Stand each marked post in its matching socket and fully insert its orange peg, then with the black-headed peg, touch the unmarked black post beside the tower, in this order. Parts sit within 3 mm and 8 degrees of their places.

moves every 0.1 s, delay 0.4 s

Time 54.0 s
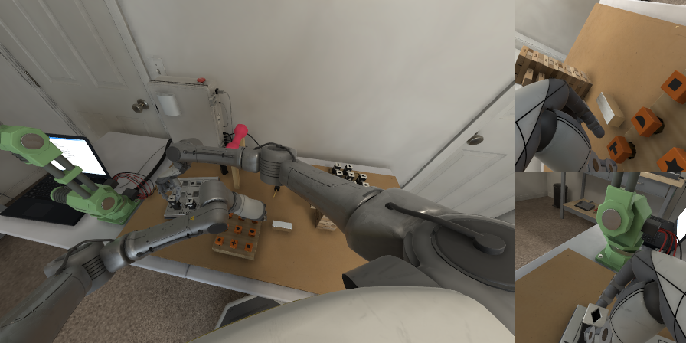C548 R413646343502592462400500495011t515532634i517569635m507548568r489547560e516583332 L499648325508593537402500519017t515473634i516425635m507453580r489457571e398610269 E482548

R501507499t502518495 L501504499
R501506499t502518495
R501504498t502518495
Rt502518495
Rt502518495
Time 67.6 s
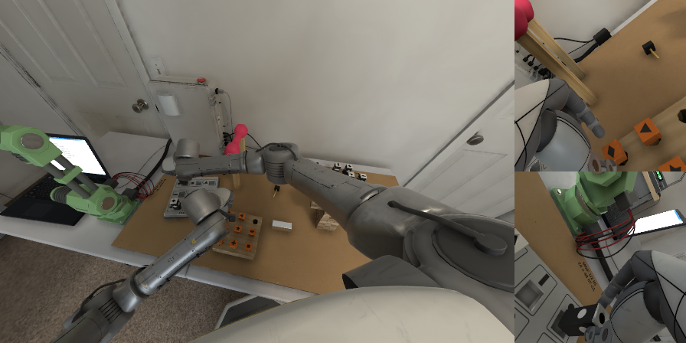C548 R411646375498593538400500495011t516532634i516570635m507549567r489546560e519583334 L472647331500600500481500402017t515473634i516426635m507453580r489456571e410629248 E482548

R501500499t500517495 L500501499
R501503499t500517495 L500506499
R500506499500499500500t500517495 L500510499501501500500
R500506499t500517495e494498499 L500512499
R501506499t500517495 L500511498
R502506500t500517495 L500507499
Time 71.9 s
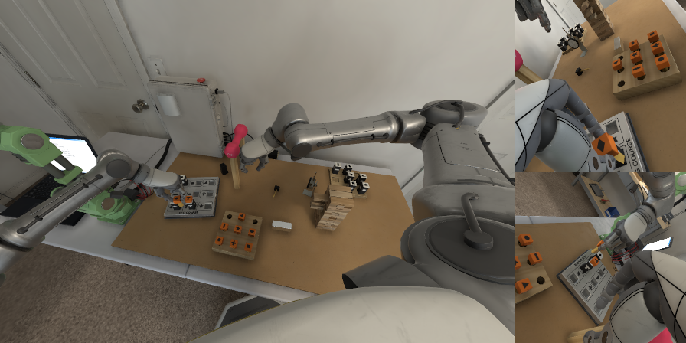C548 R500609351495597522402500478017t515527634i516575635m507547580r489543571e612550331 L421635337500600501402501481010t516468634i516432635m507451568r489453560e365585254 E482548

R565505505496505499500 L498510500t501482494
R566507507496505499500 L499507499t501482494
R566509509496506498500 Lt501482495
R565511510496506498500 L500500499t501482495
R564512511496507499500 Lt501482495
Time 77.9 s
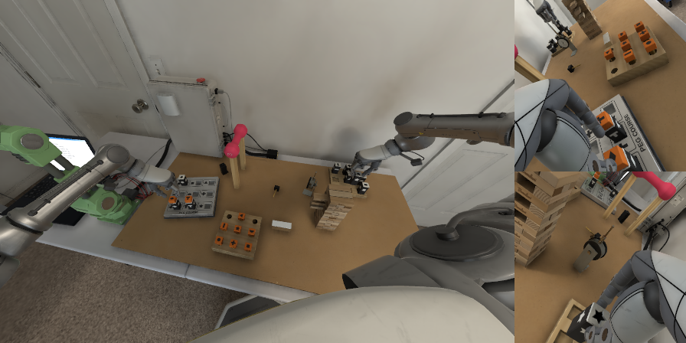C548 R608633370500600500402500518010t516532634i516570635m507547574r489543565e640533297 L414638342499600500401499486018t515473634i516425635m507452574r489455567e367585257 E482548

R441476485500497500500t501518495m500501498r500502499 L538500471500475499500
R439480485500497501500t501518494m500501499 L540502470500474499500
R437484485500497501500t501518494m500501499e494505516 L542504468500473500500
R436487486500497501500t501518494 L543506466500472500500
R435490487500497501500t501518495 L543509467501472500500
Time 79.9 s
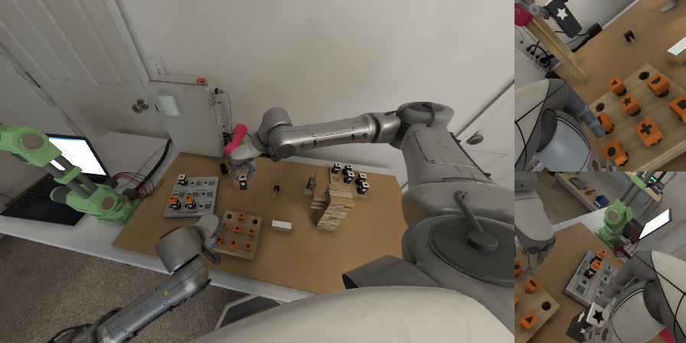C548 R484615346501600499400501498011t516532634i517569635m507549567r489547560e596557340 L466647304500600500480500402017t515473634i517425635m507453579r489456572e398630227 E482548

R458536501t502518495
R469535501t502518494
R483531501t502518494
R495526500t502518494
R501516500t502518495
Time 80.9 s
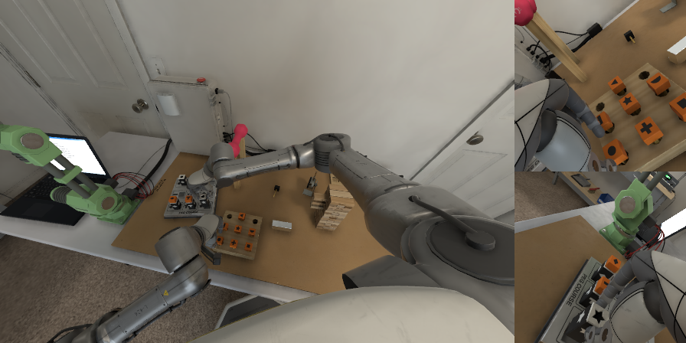C548 R445644345500600500400500495011t516532634i517569635m507549567r489547560e557581343 L466647304500600500480500402017t515473634i517425635m507453579r489456572e399630227 E482548

Rt502518495
R502500499 L501499500
hold
hold
L501499499
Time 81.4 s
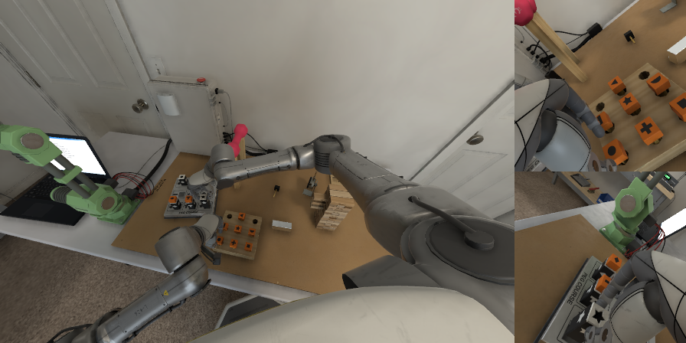C548 R445645345500600500400500495011t516532634i517569635m507549567r489547560e557582342 L466647304500600500480500402017t515473634i517425635m507453579r489456572e399630227 E482548

hold
R500500500 L501501499
R500503501501501500500 L501506498
R500506500501502500500 L501510498501500500500
R500507499 L501511498
R501507499 L501510499
R501507500 L500507500
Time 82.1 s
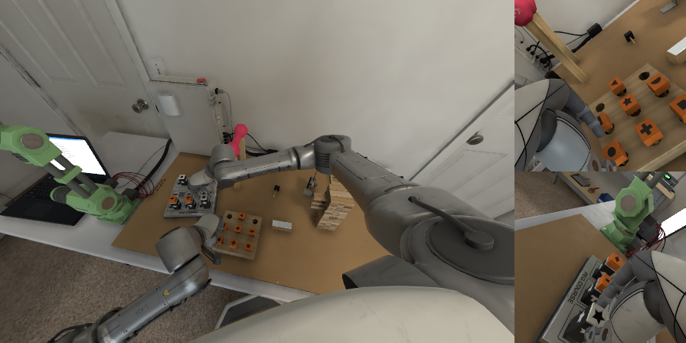C548 R445646345500600500400500495011t516532634i517569635m507549567r489547560e557582342 L466647304500600500480500402017t515473634i517425635m507453579r489456572e399630227 E482548

R501508500 L500504500
R500506499
R500504499500500500500 L501500499
hold
R501501499
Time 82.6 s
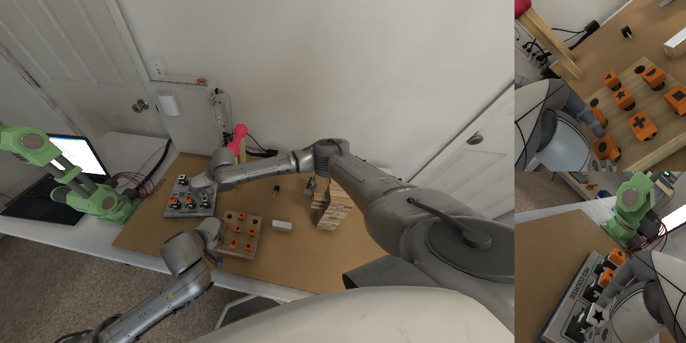C548 R445649345500600501400500497011t515532634i517569635m507549567r489547560e557585341 L466653304500600500480500402017t515473634i517425635m507453579r489456572e399631224 E482548

hold
hold
Rt502511497i501489497 Lt500499501i500502500
R500500500t500502500i500498500 L500500499t501497501i500504500
R500499500t500499500i500501500 L500501499t501496500i500504500
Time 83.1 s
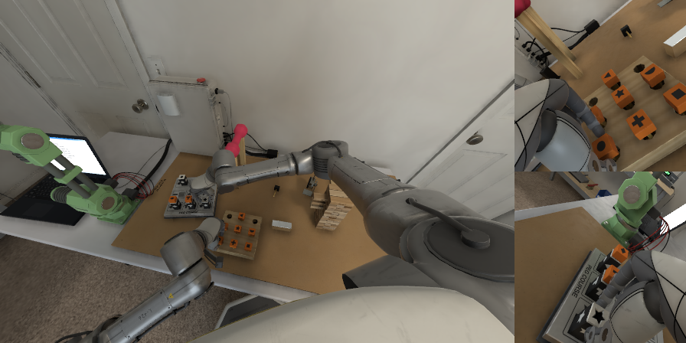C548 R445651345500600500400500497011t515532634i517569635m507549567r489547560e556586341 L466653304500600500480500402017t515473634i517425635m507453579r489456572e399631224 E482548

Lt501495500i500505500
R501499499t500500499i500501500 Lt501495500i500505500
R501496499t500500499i500501500 L501497499t500501500i500501500
R501486499t499498500i500503500 L501488499t501494498i501507498r500500499
R501476499500499500500 L501478499t501487496i502513496m500500497r500500497
R506473499500496500500i500501500m500500501 L500472499t502481494i503517494
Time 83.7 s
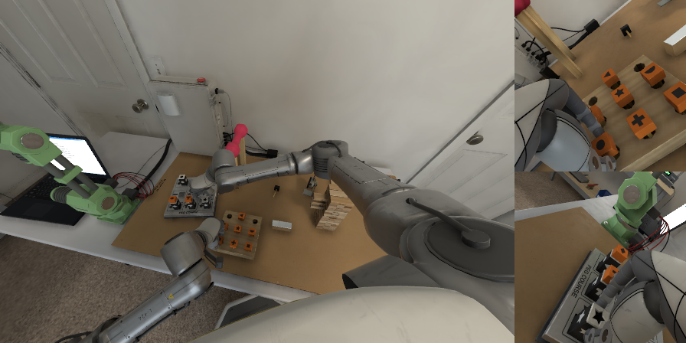C548 R445651345500600500400500497014t515529634i517571635m507549567r489547560e556586341 L466654304500600500480501402011t515469634i517430636m507453579r489456572e399631224 E482548

R513474498500493500500i500501500m500499506r500498505 L499470501t501482494m500500496r500500497
R527471498500489500500r500497507 L494471509499499501500t501482495i502517495m500500497r500500497
R541468498499486499500m500500506r500497507 L487473519500497501500t501483495m500500497r500500497
R552468499499485499500i499500500m500500503r500499506 L477475532500496500500t502483495i502517494m500500497r500500497
R557471499499485500500m500500502e545462500 L469478542500495500500t501483495m500500497r500499497
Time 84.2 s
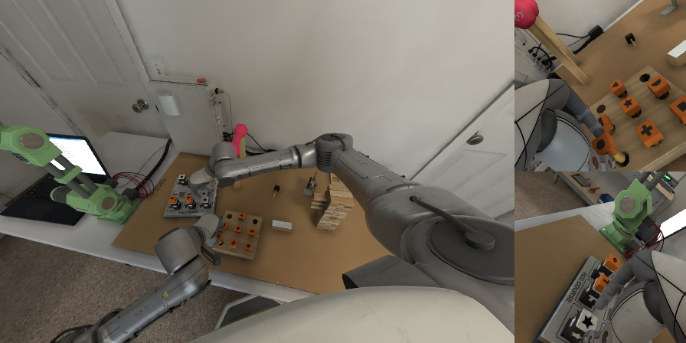C548 R447642345500600501400500493017t515528634i517574635m507549568r489547561e558581343 L466644304500600501480501402008t516467634i518432635m507453577r489456569e400631227 E482548

R559476500499485500500m500500502 L464482548500495500500t501483495m500500497r500499497
R561478501499485499500m500500502r500500501 L462486550500495500500t501482494m500500497r500499497
R562481501499486499500m500500502 L461489550501495501500t501482495m500499497
R562483502499486499500m500500502 L461490550501495501500t501482495r500499498e486478523
R563485504499486499500m500500502 L461492551501495500500t501482495m500499499e488478523
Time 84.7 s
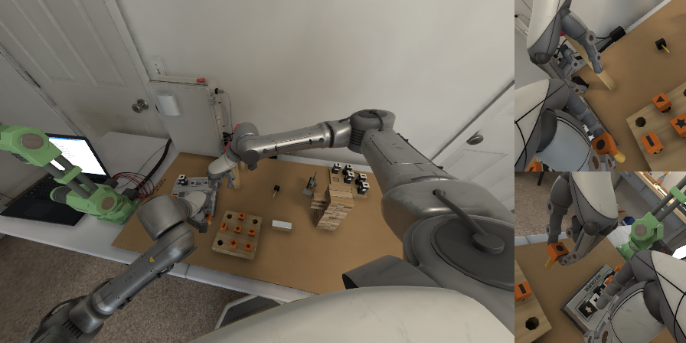C548 R470627345499600501405500469018t515527634i516575636m507548575r489543571e577564345 L455632319500600500486500401008t516467634i517432635m507453572r489455564e396626240 E482548

R563487505499486499500m500500502 L460495552502495500500t501482494r500499499
R563489507499487499500 L460498552502495500500t501482494
R563491508499487498500m500500502 L460499550501495501500t501482494
R563493509499487498500e525486482 L462502548501495501500t501483494
R563495510499487499500e521487483 L466505543502496501500t501483495
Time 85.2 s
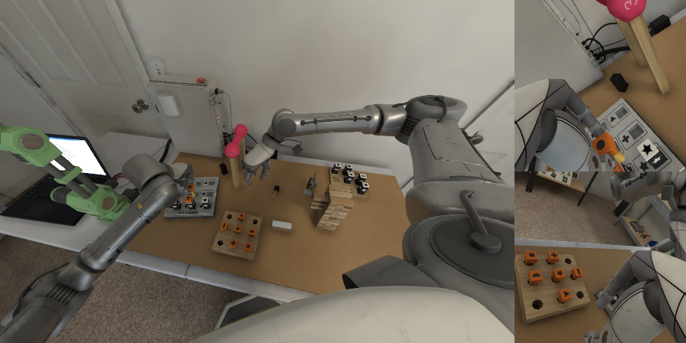C548 R503618347499600501416500446018t515527634i516575636m507547578r489543571e602551337 L434627346500600499495499400009t516467634i517432635m507452568r489454560e389614253 E482548

R563497512499487499500e517490485 L474508533502496500500t501483495
R563499512499488499500 L482511521t501482495
R563502513499488498500 L490515510t501482495
R563503515500488498500 L496517502t501482495
R561506517500488499500 L499512499501499501500t501482494
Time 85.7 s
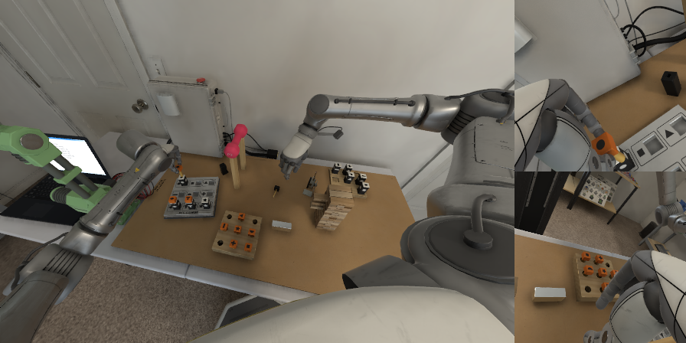C548 R536615353499600501431500428017t515527634i516575636m507547580r489543571e619543325 L414628371500600499503499400009t516467634i517432635m507452568r489454560e388605265 E482548

R560508519500488499500e501503499 Lt501482494
R560512520500489498500e498507503 Lt501482494
R559514521500489498500e495510507 Lt501482495
R557518523500489498500e491515511 Lt501482495
R555521524500489498500e486519515 Lt501482495e501499502
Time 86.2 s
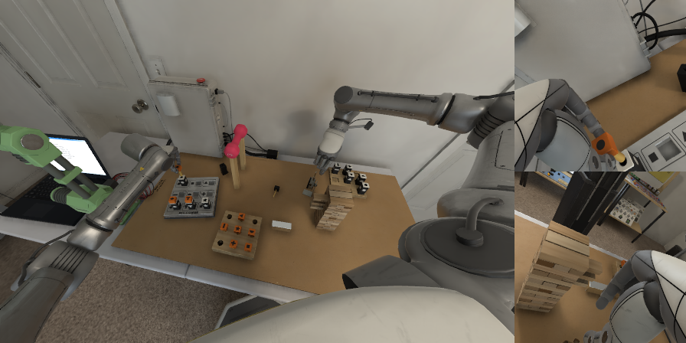C548 R568617362498600500448500415017t515527634i516575636m507547580r489543571e626541318 L411634376500600500505500400009t516467634i517432635m507452568r489454560e389605267 E482548

R551527525500489498500e481527518 Lt501482494
R547531525501489498500e475529523 Lt501482494
R539535522501489498500 Lt501482494
R529535517501490498500 Lt501482494
R516530510501493498500 Lt501482494
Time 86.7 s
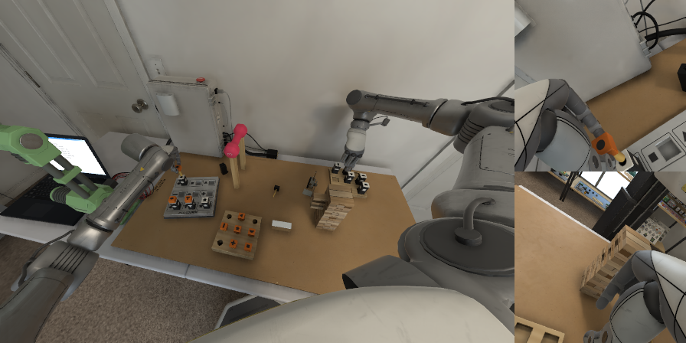C548 R598626375499600500465499406017t515527634i516575636m507547580r489543571e624546321 L411634376500600500505500400009t516467634i517432635m507452568r489454560e389605267 E482548

R507523503501495498500 Lt501482495
R502512499 Lt501482495
R500504498 Lt501482494
Lt502482494
Lt502482494
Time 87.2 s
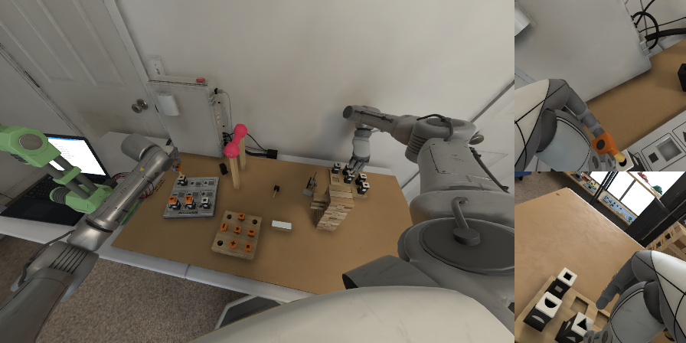C548 R613643384499600499480499402017t515527634i516575635m507547580r489543571e610561330 L411634376500600500505500400009t516467634i517432635m507452568r489454560e389605267 E482548

Lt501482494
Lt501482495
R499498498 L499499498t501482495
R498498497 Lt501482494
Lt502482494
R499498498 L499499499t502482494
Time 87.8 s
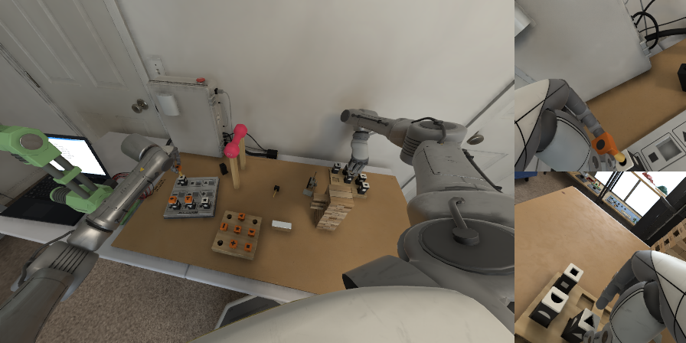C548 R614646385500600500482500402017t515527634i516575635m507547580r489543571e609563331 L411634376500600500505500400009t516467634i517432635m507452568r489454560e389605267 E482548

Lt501482494
Lt501482494
R499501498 L498501499501500500500t501482495
R499507497 L497504498501499501500t501482495
R499511496 L497506498501499501500t501482494
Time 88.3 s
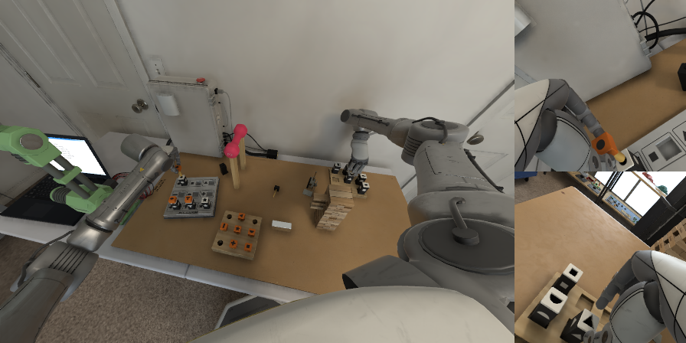C548 R613645384500600500482500402017t515527634i516575635m507547580r489543571e609563330 L411634376500600500505500400009t516467634i517432635m507452568r489454560e389605267 E482548

R499511497 L499506499501499500500t502482494
R499508498 L499507499t502482494
R499505499 L499509499t502482494
R499502498 L499512499t502482495
R499500498 L500514499t502482495
L500514498t502482494
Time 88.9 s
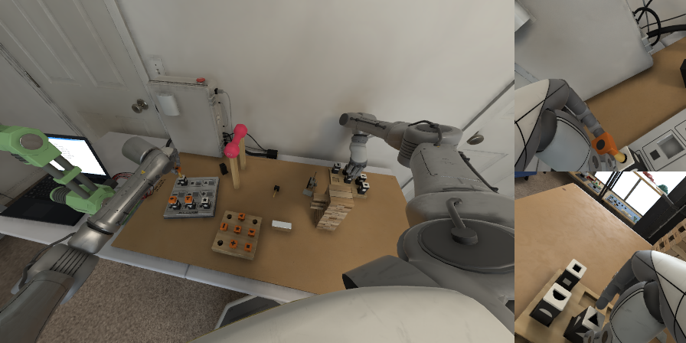C548 R613650384500600500482500402017t515527634i516575635m507547580r489543571e608566331 L410637376499600502506502400009t516467634i517432635m507452568r489454560e390606266 E482548

L499513498t502482494
L499511499t502482494
L500507499t502482494
L500504499t502482495
Lt502482495
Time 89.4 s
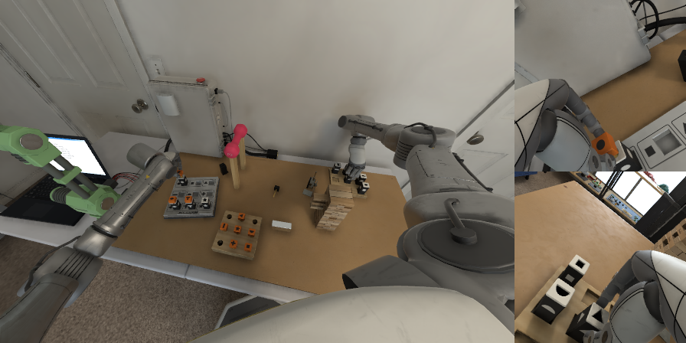C548 R613652384500600500482500402017t515527634i516575635m507547580r489543571e606567331 L410643376499600502506502400009t516467634i517432635m507452568r489454560e391609265 E482548

Lt502482495
Lt502482494
Lt502482494i502517495
Rt500503500i500496500 Lt501491498i501509498
R499499498t501504500i500495500 Lt500500501i501500500
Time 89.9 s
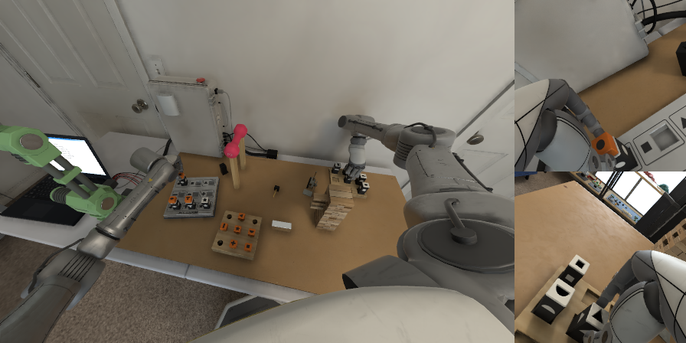C548 R613652384500600500482500402017t515527634i516575635m507547580r489543571e606567331 L410647376499600502506502400009t516467634i517432635m507452568r489454560e392610264 E482548

R499500498t500504500i500494500 L499499498t500501500i501500500
Rt501504500i501494500 Li500499500
Rt500505499i501493498m499500499r500500499 L499498499t500500499
Rt501512497i502487496m500500496r500500497 Lt500501500i500499500
R499487498t502518494i503482493 L500491499t499503500i500497500
R499467498t502518494i503483494m500500497r500500497 L500481499
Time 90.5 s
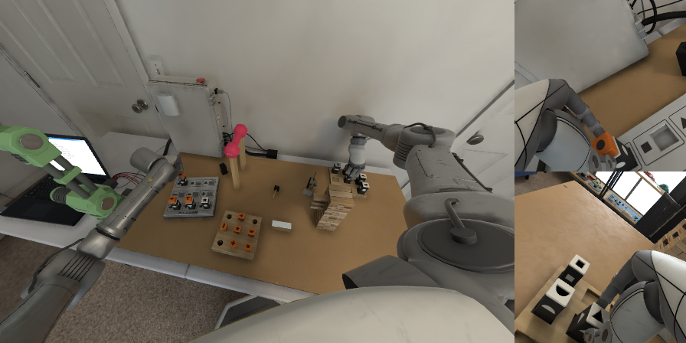C548 R613652384500600500482500402013t515530634i516571636m507547580r489543571e606567331 L410647376499600502506502400012t515469635i517430635m507452568r489454560e392610264 E482548

R499456498501502500500t502519494i503482494m500500497r500500497e515473496 L501477497t500503500m500501502r500501502
R498460497501505500500t501519494m500500497r500500497e511475497 L505481493500501500500m500501506r500501506
R493461496500509500500t502519495m500500497r500500497 L513487486500502500500i499499500m499500506r500501506
R485452496499515501500t502519494m500500497r500501497 L524489477500504500500m499500507r500501506
R477446493499519501500t502519494m500500497r500501497 L536491468499505500500m500500502r500501505
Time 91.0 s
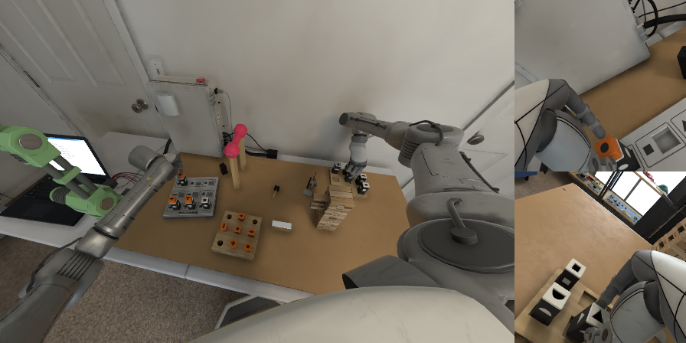C548 R613646384500600500482500402011t515531634i517568635m507547577r489543568e610563330 L410644375499600502507502400016t515472634i517427636m507452568r489454560e391609264 E482548

R469446490500522501500t502519494m500500497r500501497 L544493459499505500500m500500502r500501504e503513487
R462451489500523501500t502519494m500500497r500501498 L550495455499505499500m500500502e506515486
R458456488500524501500t502519495m500501497r500501499 L550498454499505499500m500501503
R454461488500524501500t502519495r500502499e510475488 L551501455499505499500m500500502
R451465486499524502500t502519494 L552502454499505500500m500499502
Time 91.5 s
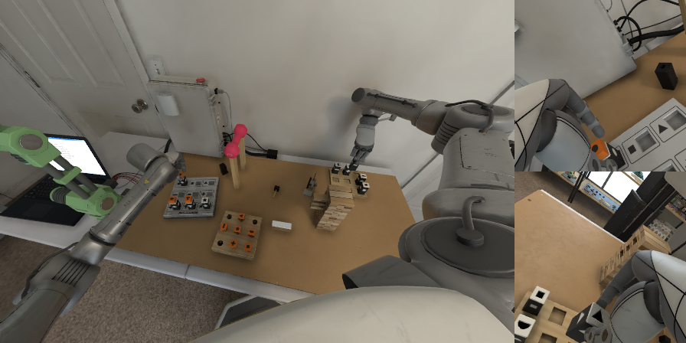C548 R608623382501600500462501407011t515531634i517569635m507548572r489544563e619548325 L420636367499600502502502400018t515473634i516425636m507453576r489456569e391611260 E482548

R449468485499524502500t502519494 L552503454498506500500
R448470485500524502500t502519494 L551505454498506500500
R447473484500525502500t502519494 L551507454499505500500
R446475484500525502500t502519494 L551509455499505499500
R446478484500524502500 L547512459499505499500e523514489
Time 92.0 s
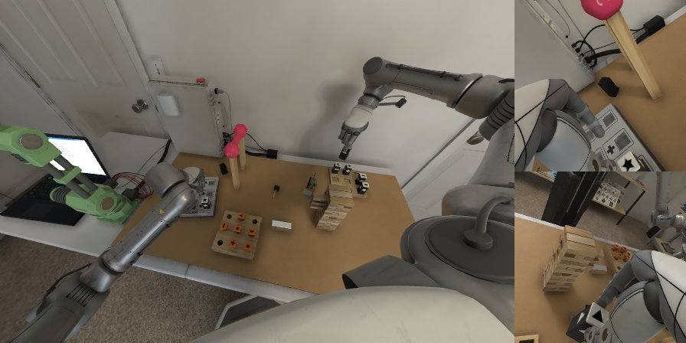C548 R586601377502600501428502431011t515531634i517569635m507548568r489547560e627534316 L447635344499600502493502400017t515473634i516425636m507453579r489456571e396620253 E482548

R445480484501524501500 L540515464499505500500
R445483484501524501500 L528516474499504500500
R447486485501522502500e496493503 L515514485
R451488487500521502500 L506510494
R455491488500519502500 L501508497
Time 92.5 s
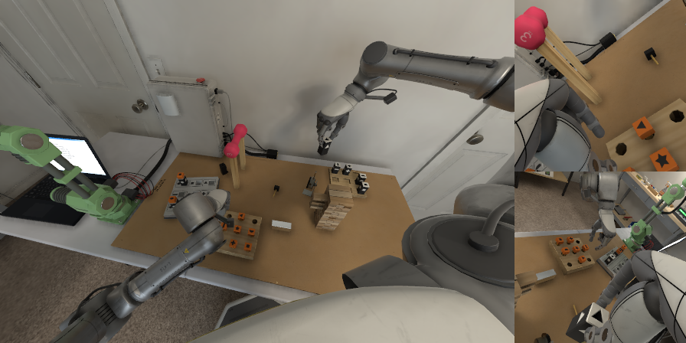C548 R558588369501600500405501469011t515532634i517569635m507549568r489547560e630527310 L473640322500600501484501401018t515473634i516425636m507453580r489456571e408630246 E482548

R457493488501518501500 L499505499
R459494488501517501500 L499502499
R459495489501517501500
R459496490501517501500
R457497490501518501500
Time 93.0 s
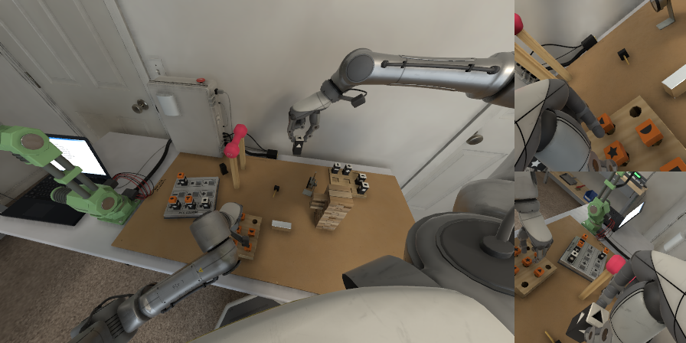C548 R533582362501600499400501508011t515532634i517569635m507549568r489547560e628524312 L482647315500600500480500402018t515473634i516425636m507453580r489456571e413633242 E482548

R456500491501518501500e471511530
R452502491501519501500
R448505491501521501500
R445509494501523501500
R443513496502524500500
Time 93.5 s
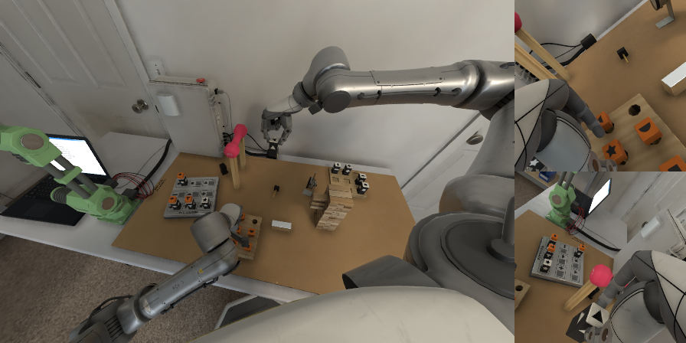C548 R512580356501600499408501539011t515532634i517569635m507549568r489547560e619527323 L482647315500600500480500402018t515473634i516425636m507453580r489456571e413633242 E482548

R442518500502524500500
R444524503501524500500e425524527
R447530508501522500500e428524518
R452535512502520500500
R458539516502518500500
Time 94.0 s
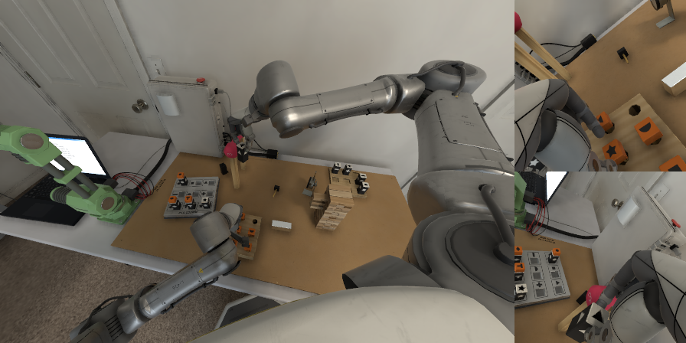C548 R485584353500600499430501571011t515532634i517569635m507549568r489547560e593536342 L482647315500600500480500402018t515473634i516425636m507453580r489456571e413633242 E482548

R463542520501517501500
R469544523501515501500
R474547525502513500500e464529494
R478549526502511500500e468528492
R482550526501510501500e471530490
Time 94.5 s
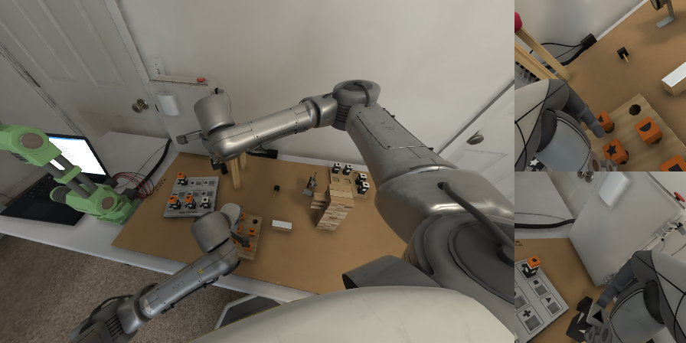C548 R460600359501600499462501592011t515532634i517569635m507549568r489547560e558549350 L482647315500600500480500402018t515473634i516425636m507453580r489456571e413633242 E482548

R487551523501509501500e475531489
R492549518502509501500e478529488
R496542511502507501500
R498531505
R500520501501501500500
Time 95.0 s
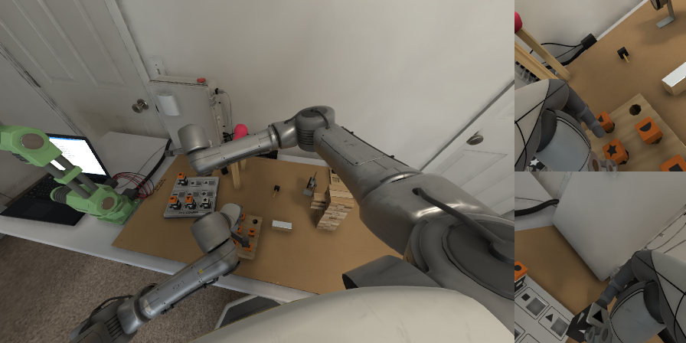C548 R446626372501600499484501599011t515532634i517569635m507549568r489547560e539565346 L482647315500600500480500402018t515473634i516425636m507453580r489456571e413633241 E482548

hold
hold
R500499499
hold
hold
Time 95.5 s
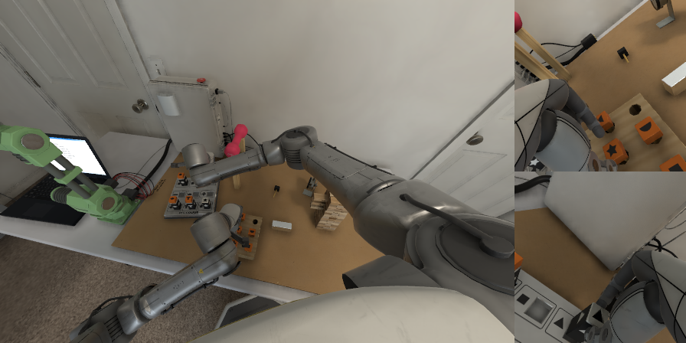C548 R443645377501600500493500600011t515532634i517569635m507549568r489547560e532576341 L482647315500600500480500402018t515473634i516425636m507453580r489456571e413633241 E482548

R501499499
R502499500 L502499500
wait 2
L500500499
hold
R500499499500501500500
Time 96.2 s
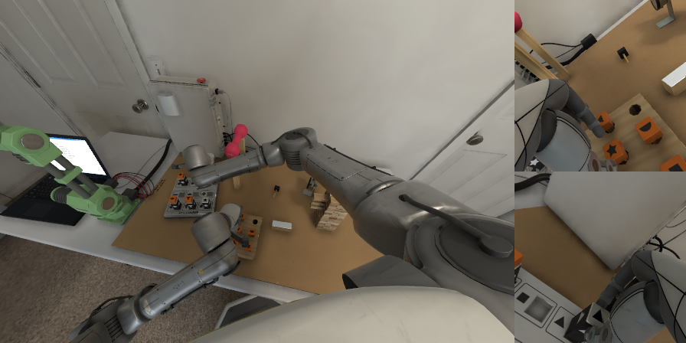C548 R444646378501600500494500600011t515532634i517569635m507549568r489547560e532576341 L482647315500600500480500402018t515473634i516425636m507453580r489456571e414633241 E482548

R501502499500503501500 L501504499
R502504499499504501500t505519494 L501509499
R502506499 L500511499
R501506499500501500500t505519494 L500511499
R501507499t505519494 L501508499
R501507499t505519494 L501505499
